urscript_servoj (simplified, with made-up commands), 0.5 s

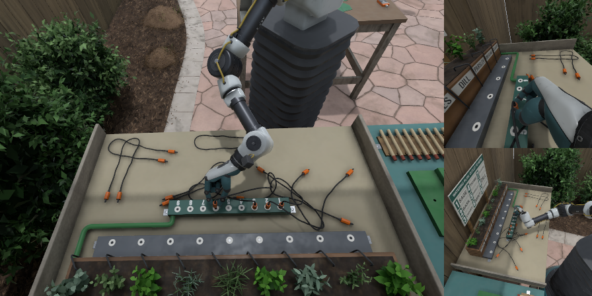R joints -9 47 80 -7 -78 158, 314 -699 75, 46 -48 -74, -72 -69 0, 3, tips 16 35 124, 16 60 126, 6 45 64, -10 42 57, -22 42 52. Torso joints 455. Base. Camera 556 -813 758, -48 30 -83, 58 81 -4
servoj([-0.1636, 0.8158, 1.3879, -0.1221, -1.3554, 2.7526])
rq_move(247)
set_thumb([0.016, 0.035, 0.124])
set_index([0.016, 0.060, 0.126])
set_middle([0.006, 0.045, 0.064])
set_ring([-0.010, 0.042, 0.057])
set_little([-0.022, 0.042, 0.052])
set_torso([0.455])
set_base([0.000, 0.000, 0.0000])

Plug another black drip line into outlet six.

servoj([-0.1346, 0.7891, 1.3393, -0.1447, -1.3291, 2.7337])
rq_move(255)
set_thumb([0.017, 0.043, 0.122])
set_index([0.017, 0.053, 0.124])
set_ring([-0.010, 0.043, 0.057])
set_base([0.000, 0.000, 0.0001])
